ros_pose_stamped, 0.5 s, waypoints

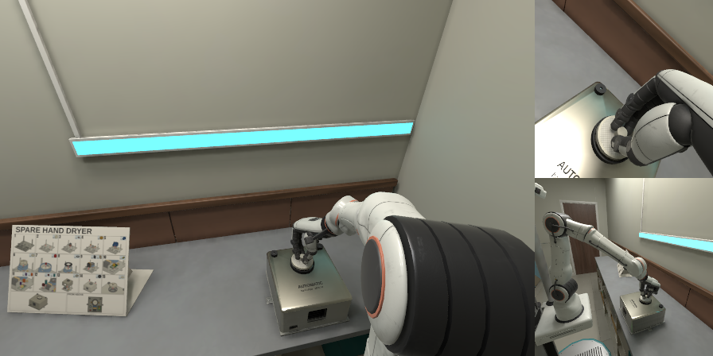R 553 -125 162, -2 5 -100, 98 22 -1, 7, tips 21 52 176, 34 79 178, 9 82 177, -15 61 80, -31 60 73. Base. Camera 30 134 776, 86 -21 -47, -24 -97 0
pose: {position: {x: 0.5530, y: -0.1248, z: 0.1621}, orientation: {x: -0.624, y: -0.781, z: -0.011, w: 0.023}}
gripper: {position: 0.0069}
thumb: {thumb_x: 0.0210, thumb_y: 0.0521, thumb_z: 0.1762}
index: {index_x: 0.0340, index_y: 0.0785, index_z: 0.1783}
middle: {middle_x: 0.0092, middle_y: 0.0821, middle_z: 0.1773}
ring: {ring_x: -0.0146, ring_y: 0.0610, ring_z: 0.0797}
little: {little_x: -0.0313, little_y: 0.0595, little_z: 0.0726}
base: {forward: 0.0000, left: 0.0000, turn_left: 0.000}

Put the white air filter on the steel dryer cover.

pose: {position: {x: 0.5517, y: -0.1241, z: 0.1389}, orientation: {x: -0.624, y: -0.781, z: -0.011, w: 0.022}}
gripper: {position: 0.0000}
thumb: {thumb_x: 0.0229, thumb_y: 0.0686, thumb_z: 0.1710}
index: {index_x: 0.0318, index_y: 0.0696, index_z: 0.1752}
middle: {middle_x: 0.0088, middle_y: 0.0742, middle_z: 0.1741}
ring: {ring_x: -0.0147, ring_y: 0.0608, ring_z: 0.0792}
little: {little_x: -0.0307, little_y: 0.0594, little_z: 0.0726}
base: {forward: 0.0001, left: 0.0002, turn_left: 0.000}
